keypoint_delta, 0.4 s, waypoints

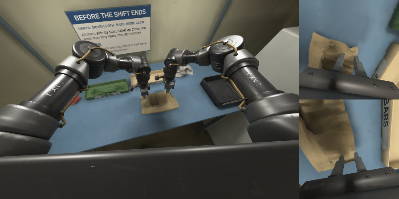R 132 620 487, 0 100 0, -24 0 97, 31. L -43 622 432, 0 100 0, -24 0 97, 29. Base. Head -3 57. Camera 670, 0 84 54, 100 0 0

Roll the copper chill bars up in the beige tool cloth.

R498536497500500504500498504 L504535506500500504500501504 B500500500
